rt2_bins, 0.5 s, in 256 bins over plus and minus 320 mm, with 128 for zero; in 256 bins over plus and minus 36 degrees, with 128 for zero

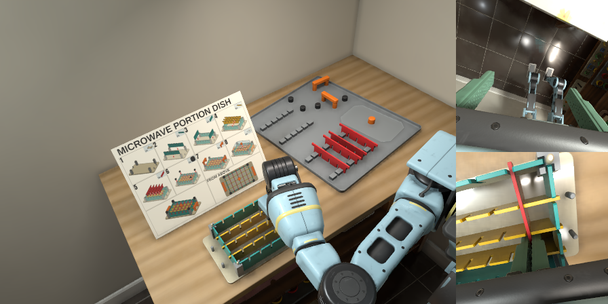R 292 -514 39, 0 0 -100, -99 17 0, 3. L 387 193 247, 0 0 -100, 0 -100 0, 110. Base. Camera 695 -97 905, -39 -60 -70, -76 64 -13

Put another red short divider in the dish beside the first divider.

0 128 128 133 128 128 128 222 128 128 128 128 128 128 0 128 128 128
